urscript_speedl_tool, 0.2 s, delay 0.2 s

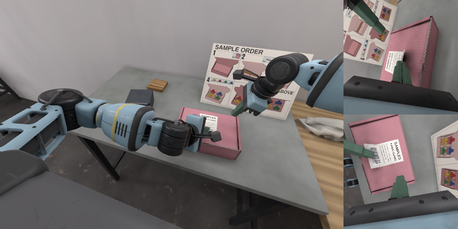R 239 368 366, -24 95 20, 30 -12 95, 0. L 128 413 321, 60 56 56, -16 78 -60, 0. Base. Head 19 46. Camera 1339, 0 72 70, 100 0 0

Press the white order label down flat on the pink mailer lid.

speedl(in_tool([0.126, 0.002, 0.107, 0.00, 0.00, 0.00]), a=5) # right
rq_move(255) # right
speedl(in_tool([-0.002, 0.000, 0.003, 0.03, 0.00, 0.01]), a=5) # left
rq_move(255) # left
set_base([0.000, 0.000, 0.00])
set_head([0.00, 0.00])
